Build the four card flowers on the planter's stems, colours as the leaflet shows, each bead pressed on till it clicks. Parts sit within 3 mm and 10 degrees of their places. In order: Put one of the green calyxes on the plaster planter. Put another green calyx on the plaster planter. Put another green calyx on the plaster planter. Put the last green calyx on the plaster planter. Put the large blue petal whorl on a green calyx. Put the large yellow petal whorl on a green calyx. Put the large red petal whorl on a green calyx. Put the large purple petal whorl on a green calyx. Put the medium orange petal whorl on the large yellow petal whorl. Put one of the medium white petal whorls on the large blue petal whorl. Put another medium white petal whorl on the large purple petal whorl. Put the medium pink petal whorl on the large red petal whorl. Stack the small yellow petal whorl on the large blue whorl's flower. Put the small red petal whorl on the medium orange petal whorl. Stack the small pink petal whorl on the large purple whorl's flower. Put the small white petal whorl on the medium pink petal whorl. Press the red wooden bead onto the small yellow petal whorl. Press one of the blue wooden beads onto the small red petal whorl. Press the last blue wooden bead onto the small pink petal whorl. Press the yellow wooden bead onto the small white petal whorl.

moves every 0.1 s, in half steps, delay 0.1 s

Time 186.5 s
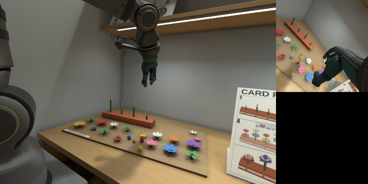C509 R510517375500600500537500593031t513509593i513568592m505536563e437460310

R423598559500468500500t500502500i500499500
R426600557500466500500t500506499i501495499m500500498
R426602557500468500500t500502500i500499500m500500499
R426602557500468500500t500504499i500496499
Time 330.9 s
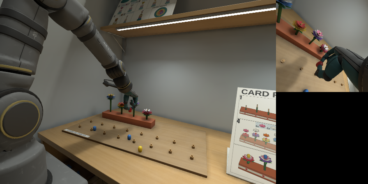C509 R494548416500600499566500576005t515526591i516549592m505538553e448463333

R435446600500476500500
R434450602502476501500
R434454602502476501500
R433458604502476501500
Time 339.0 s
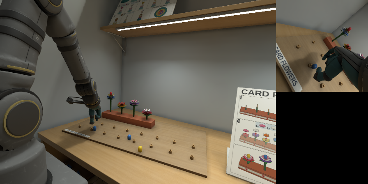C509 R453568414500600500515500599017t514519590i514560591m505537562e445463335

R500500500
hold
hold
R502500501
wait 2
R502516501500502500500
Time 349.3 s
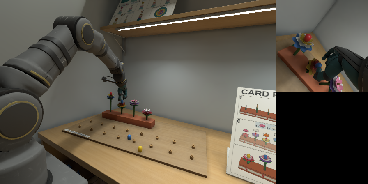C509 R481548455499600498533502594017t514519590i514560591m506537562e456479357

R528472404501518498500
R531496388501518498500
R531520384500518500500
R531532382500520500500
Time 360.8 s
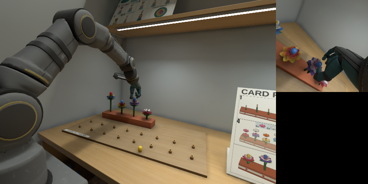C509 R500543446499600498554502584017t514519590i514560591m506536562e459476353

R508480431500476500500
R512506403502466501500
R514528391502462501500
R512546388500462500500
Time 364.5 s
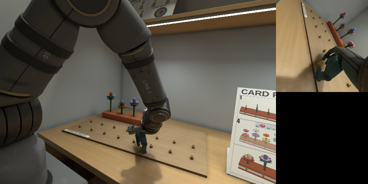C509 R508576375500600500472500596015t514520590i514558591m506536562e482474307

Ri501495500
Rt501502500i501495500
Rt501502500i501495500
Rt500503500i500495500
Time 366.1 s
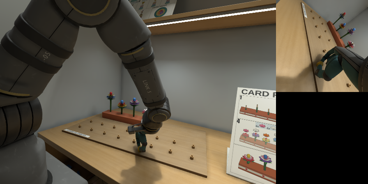C509 R508575375500600500472500596004t515526591i515549592m506536556e482474307

R504438527500514500500
R510420552500528500500
R513416580500538500500m500501499
R516424596502542501500
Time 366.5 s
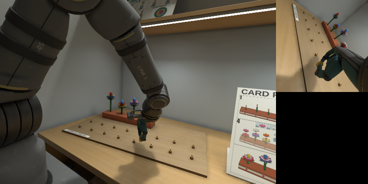C509 R508565380500600499481501598004t515526591i515549592m506536553e476470309

R519436608502542501500
R519444614502542501500
R518450616500542500500
R519454618500544500500
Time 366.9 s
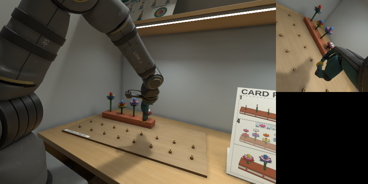C509 R511554398500600499507501600005t515526591i515549592m506537553e471467318

R519460620501544498500
R520468623501544498500
R520478623501544498500
R520486621501542498500
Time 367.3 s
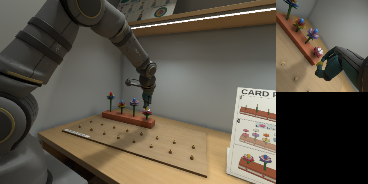C509 R515547420500600499532501595005t515526591i515549592m506537553e469469332

R517496601501536498500
R512504576501526498500
R509506541501516498500
R505504516
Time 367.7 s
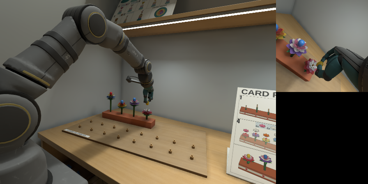C509 R517546436500600499550501586005t515526591i515549592m506537553e468476347

hold
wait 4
R503500499
hold
hold
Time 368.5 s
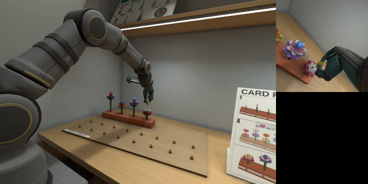C509 R517546438500600500552500585005t515526591i515549592m506537553e467477349

R501500498
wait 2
R501512498501500504500
R501526498502502507500
R501536498
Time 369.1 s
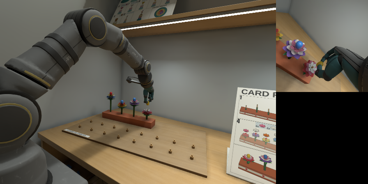C509 R518547437500600500552500585005t515526591i515549592m506537553e467477349

R501536498
R501532498
R503526499
R502516501
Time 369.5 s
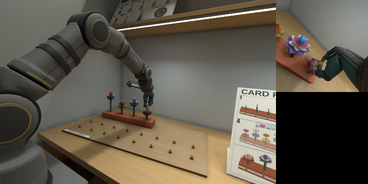C509 R517553437497600500553501585005t515526591i515549592m506537553e469479350

hold
hold
R501508498t501519489i504481487
R501510498t501522486i505479484
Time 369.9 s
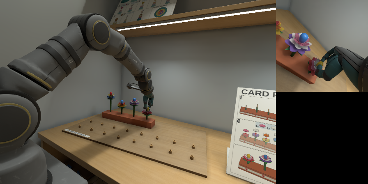C509 R517554437498600501553501585005t515526591i515549592m506537553e469479351

R501518498t501523485i505478483
R501524498t502523485
R501524498
hold
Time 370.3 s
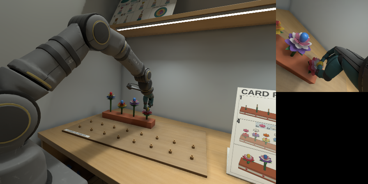C509 R517555437498600501553500585005t515526590i515549592m506537553e469479351

hold
R500508500
R500494500
R500492500
R501492498
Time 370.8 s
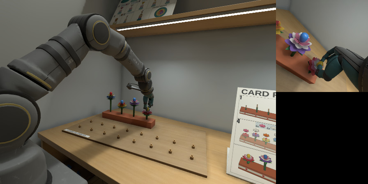C509 R517555437498600501553501585005t515526591i516549592m506537553e469479351

hold
hold
Rt502519489i504483488
Rt500507497i501493497
Rt500499500i500501500
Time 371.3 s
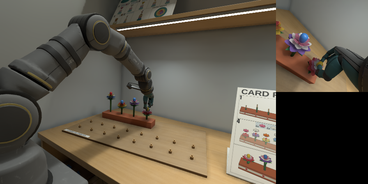C509 R517554437497600500553501585005t515526591i515549592m506537553e469479351

Rt500498500
Rt500497500i500503500
Rt500497500i500503500
Rt500495499i500507499m500500502
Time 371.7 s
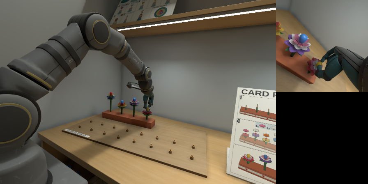C509 R517553437498600500553501585007t515525591i515550593m506537553e469479350

Rt499494499i499509499m500500505
Rt499496499i499507499
Rm500500505
Rm499500505
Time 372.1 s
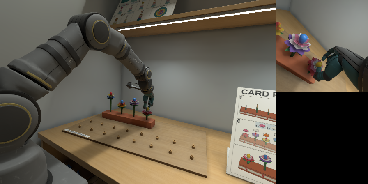C509 R517554437497600500553501585017t514519590i515559592m506537556e469479350

hold
Rm500500503
hold
hold
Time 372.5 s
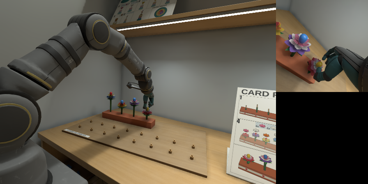C509 R517554437497600500553501585017t514519590i514560592m505537562e469479350

R502482501
R499462497t499497500i499503500
R487432481t498492501i499509500
R474414459t499487505i499514505
R459410433t499488506i499512506
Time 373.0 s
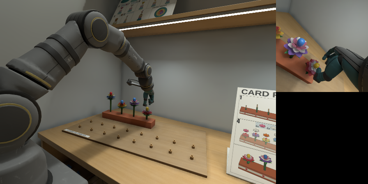C509 R517548437497600500553501585022t513516590i514563592m506537562e468477349

R448420417t500492505i499507506
R441436406t500496503i500503502
R436448402
R433462397t500499501
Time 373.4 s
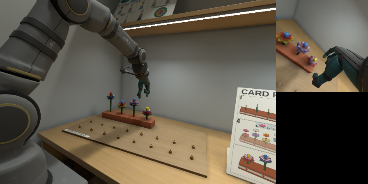C509 R509534424498600501553500585040t513504597i512575598m506537562e458466335

R433474397
R443490411
R457500435
R477506463
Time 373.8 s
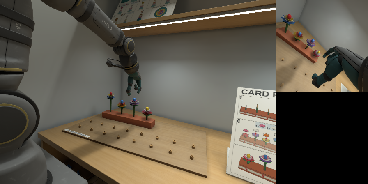C509 R497529406498600501553500585041t513503598i513576598m506537562e445460320

hold
hold
hold
hold
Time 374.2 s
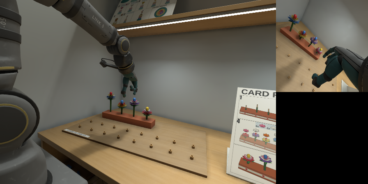C509 R494529402498600500553501585041t513503598i513576598m506537562e442459316

hold
hold
hold
R501498503
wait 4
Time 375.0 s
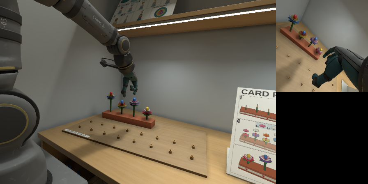C509 R494529402497600500553501585041t513503598i513576598m506537562e442459316

hold
hold
hold
hold
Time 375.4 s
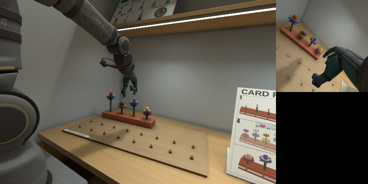C509 R494529402497600500553501585041t513503598i513576598m506537562e442459316

hold
hold
hold
hold
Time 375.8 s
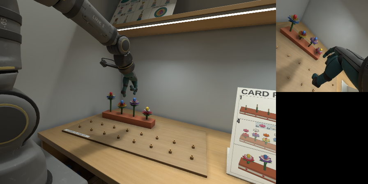C509 R494529402497600500553501585041t513503598i513576598m506537562e442459316

done
